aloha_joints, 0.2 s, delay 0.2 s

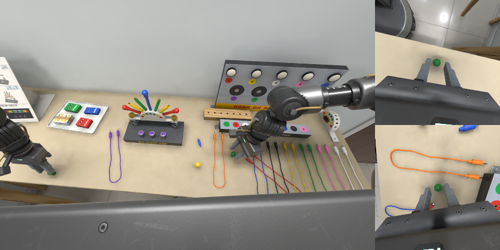R joints 83 45 -112 129 -57 -15 64, 353 -216 45, -5 26 -97, 97 23 1, 34. L joints 101 73 -133 104 -72 1 -68, 310 551 45, -26 3 -97, 12 99 0, 34. Torso joints 757. Base. Camera 119 -3 639, 54 -2 -84, -4 -100 0
[1.768, 1.282, -2.325, 1.823, -1.254, 0.021, -1.191, 0.31, 1.443, 0.793, -1.950, 2.256, -0.996, -0.261, 1.113, 0.31, 0.757, 0.000, 0.000, 0.000]

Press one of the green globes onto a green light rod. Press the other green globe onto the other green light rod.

[1.637, 1.277, -2.240, 1.792, -1.215, -0.013, -1.204, 0.31, 1.393, 0.779, -1.959, 2.209, -0.972, -0.291, 1.069, 0.31, 0.758, 0.000, 0.000, 0.000]
